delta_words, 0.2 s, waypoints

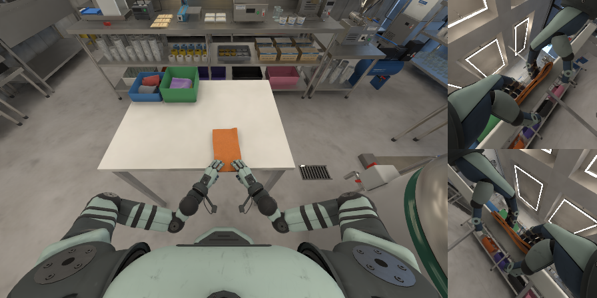R 53 617 298, -38 66 65, -32 -75 58, 56, tips 13 5 104, 17 74 106, 3 74 105, -11 74 102. L -20 616 297, 38 66 65, -32 75 -58, 56, tips 13 -5 105, 18 -74 106, 4 -74 105, -10 -74 102. Base. Head 0 56. Camera 1409, 0 83 56, 100 0 0

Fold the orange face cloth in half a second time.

R left 2 up 1 away 2 cw 1 close 6t500505500i501498499m500495500r500495500 L right 2 up 1 away 2 close 7t500495500i500504500m500505500r500505500
